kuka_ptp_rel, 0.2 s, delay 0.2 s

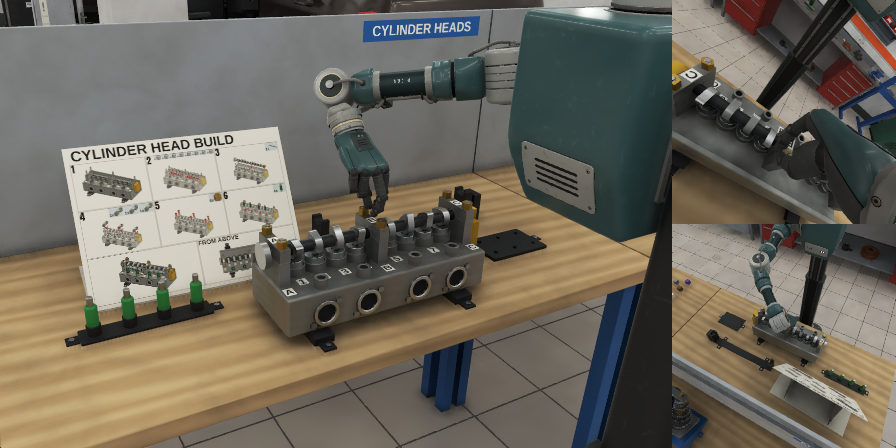R joints 78 3 -92 51 -71 107 50, 510 35 175, 0 -2 -100, -100 -3 0, 2, tips 15 43 122, 23 53 125, 12 66 128, -10 43 56, -22 42 51. Torso joints 849. Base. Camera -425 635 640, 79 -45 -42, -48 -88 3

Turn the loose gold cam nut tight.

PTP_REL {A1 0.95, A2 1.05, A3 -0.14, A4 2.29, A5 -0.34, A6 1.33, A7 -2.10}
GRIP(23.4)
SET_thumb({thumb_x 0.1, thumb_y -10.7, thumb_z 0.6})
SET_index({index_x 0.2, index_y 11.0, index_z -0.1})
SET_middle({middle_x 0.9, middle_y 10.2, middle_z 0.2})
SET_ring({ring_x 0.1, ring_y -2.1, ring_z 7.5})
SET_little({little_x 0.8, little_y -1.8, little_z 4.1})
SET_base({forward 0.2, left 0.6, turn_left 0.28})
